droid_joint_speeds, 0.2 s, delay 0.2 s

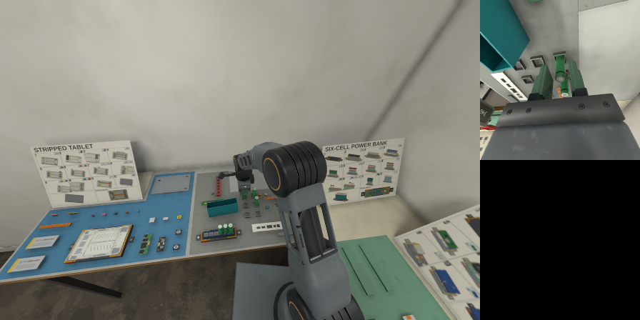R joints -24 35 101 0 44 103, 487 193 891, 0 0 -100, 98 20 0, 30. Torso joints 498. Base. Camera 22 173 1530, 72 6 -69, 8 -100 0

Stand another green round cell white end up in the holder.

[0.00, 0.04, 0.00, 0.00, -0.04, 0.00, 0.68, 0.000, 0.000, 0.000, 0.00]
